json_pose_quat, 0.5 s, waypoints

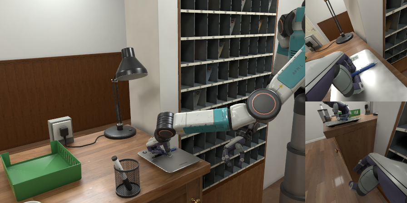R 264 -55 814, -10 67 -73, 99 0 -14, 30, tips 15 25 122, 21 70 123, 4 71 122, -12 71 120, -28 72 108. L 575 105 924, -21 -22 -95, -71 71 -1, 5, tips 18 -30 103, 18 -64 104, 6 -36 87, -9 -31 78, -18 -32 70. Camera 467 1091 1407, 15 -96 -25, -99 -14 -3
{"right": {"position": [0.264, -0.055, 0.814], "rotation": [0.301, -0.677, -0.639, -0.207], "gripper": 0.030, "thumb": [0.015, 0.025, 0.122], "index": [0.021, 0.070, 0.123], "middle": [0.004, 0.071, 0.122], "ring": [-0.012, 0.071, 0.120], "little": [-0.028, 0.072, 0.108]}, "left": {"position": [0.575, 0.105, 0.924], "rotation": [0.143, 0.378, -0.912, 0.062], "gripper": 0.005, "thumb": [0.018, -0.030, 0.103], "index": [0.018, -0.064, 0.104], "middle": [0.006, -0.036, 0.087], "ring": [-0.009, -0.031, 0.078], "little": [-0.018, -0.032, 0.070]}}

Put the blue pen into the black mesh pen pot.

{"right": {"rotation": [0.299, -0.679, -0.637, -0.209], "little": [-0.028, 0.073, 0.108]}, "left": {"position": [0.573, 0.106, 0.921], "rotation": [0.141, 0.378, -0.913, 0.059], "gripper": 0.000, "thumb": [0.018, -0.035, 0.104], "index": [0.020, -0.057, 0.104], "ring": [-0.008, -0.031, 0.077]}}
